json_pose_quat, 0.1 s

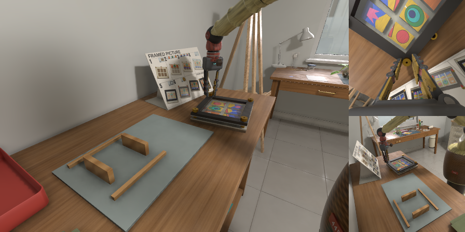R 545 -601 908, -1 0 -100, 89 46 0, 32. Base. Camera 490 336 1218, 24 -86 -44, -97 -26 -1
{"arm": {"position": [0.545, -0.601, 0.908], "rotation": [0.004, -0.521, -0.853, 0.001], "gripper": 0.032}, "base": [0.000, 0.000, 0.000]}

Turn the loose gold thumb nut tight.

{"arm": {"position": [0.545, -0.601, 0.907], "rotation": [0.004, -0.265, -0.964, -0.001]}}
